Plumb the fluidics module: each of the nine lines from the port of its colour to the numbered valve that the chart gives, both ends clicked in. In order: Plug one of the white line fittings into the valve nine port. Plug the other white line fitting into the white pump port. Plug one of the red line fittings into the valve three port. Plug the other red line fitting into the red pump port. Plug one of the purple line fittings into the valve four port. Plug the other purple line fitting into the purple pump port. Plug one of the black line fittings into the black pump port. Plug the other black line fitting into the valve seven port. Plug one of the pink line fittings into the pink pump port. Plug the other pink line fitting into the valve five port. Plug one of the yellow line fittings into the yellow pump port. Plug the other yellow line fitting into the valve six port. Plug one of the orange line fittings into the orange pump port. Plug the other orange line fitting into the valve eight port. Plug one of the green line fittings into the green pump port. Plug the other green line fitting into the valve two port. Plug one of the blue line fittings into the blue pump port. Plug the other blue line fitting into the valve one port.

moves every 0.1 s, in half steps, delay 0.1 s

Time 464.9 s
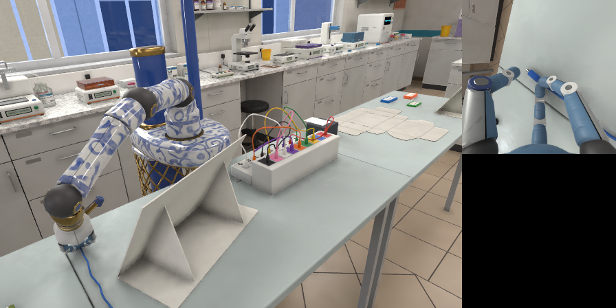C526 R384645418468581549546558433024t500456647i507504646m493506647e432562457

R505496505516500511500e468624518
R507500506507498504500
Rm500499500
R500500502
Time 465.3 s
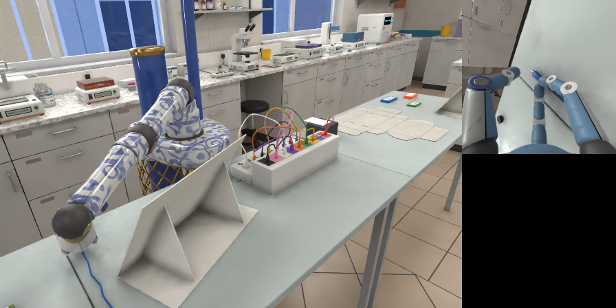C526 R385644418460570559539571442024t500456647i507504647m493504647e428586459

hold
Rt500508501
Rt500504503
Rt500505503
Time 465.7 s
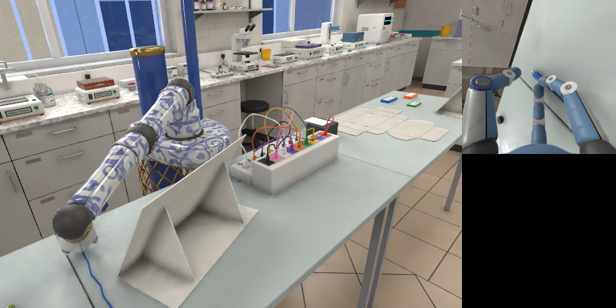C526 R385644419460570560539572442022t500460648i507503647m492504647e428586459

Rt500506502
Rt500509500
Rt500511499
Rt500511499
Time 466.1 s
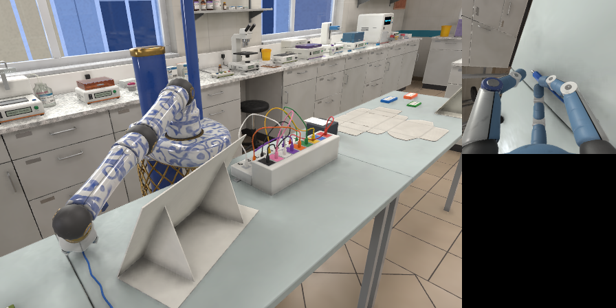C526 R385644419460570560539572442016t500468650i507503647m492504647e428586459

Rt500510499
Rt500510498
Rt500511498
hold
